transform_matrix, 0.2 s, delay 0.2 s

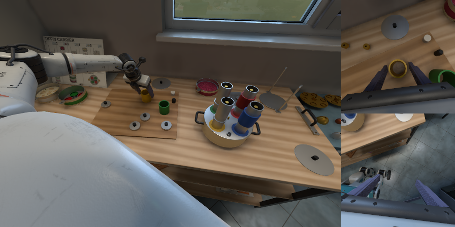R 269 -349 305, 0 0 -100, 0 -100 0, 128. L 531 520 57, 36 10 -93, 26 -97 0, 76. Base. Head 36 49. Camera 133 46 558, 53 39 -75, 59 -81 0
right matrix: 1.000 -0.001 0.001 0.269 -0.001 -1.000 0.000 -0.349 0.001 0.000 -1.000 0.305; gripper: 0.128
left matrix: 0.896 0.258 0.362 0.531 0.238 -0.966 0.100 0.520 0.375 -0.003 -0.927 0.057; gripper: 0.076
base: 0.000 0.000 0.000
head: 0.630 0.849

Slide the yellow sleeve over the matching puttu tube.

right matrix: 1.000 -0.001 0.000 0.269 -0.001 -1.000 0.000 -0.349 0.000 0.000 -1.000 0.305
left matrix: 0.895 0.258 0.364 0.530 0.238 -0.966 0.099 0.520 0.377 -0.002 -0.926 0.057; gripper: 0.048
head: 0.629 0.849
